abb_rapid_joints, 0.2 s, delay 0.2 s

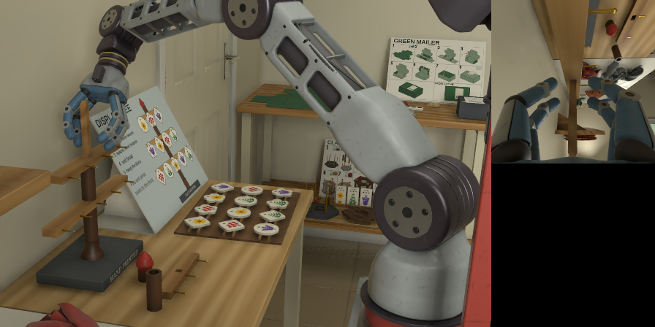R joints 25 46 61 35 92 149, 929 -143 269, 1 63 -77, -100 -1 -2, 46, tips 18 -31 147, 18 31 147, -18 31 146, -18 -30 146. Torso joints 385. Base. Camera 315 976 614, 25 -92 -30, -96 -26 2
MoveAbsJ [25.4,45.7,60.9,35.1,91.8,148.7], vmax, fine, tool0;
g_MoveTo 45.9;
Set_thumb [18.3,-31.1,146.8];
Set_index [18.4,30.9,146.5];
Set_middle [-18.4,31.0,146.4];
Set_ring [-18.4,-30.4,146.4];
Set_torso [385.2];
Set_base [0.0,0.0,0.0];

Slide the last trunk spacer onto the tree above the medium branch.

MoveAbsJ [30.0,36.1,75.7,35.3,83.8,145.7], vmax, fine, tool0;
g_MoveTo 48.0;
Set_thumb [18.3,-31.4,146.8];
Set_index [18.4,32.4,146.5];
Set_middle [-18.4,31.6,146.4];
Set_ring [-18.4,-31.0,146.4];
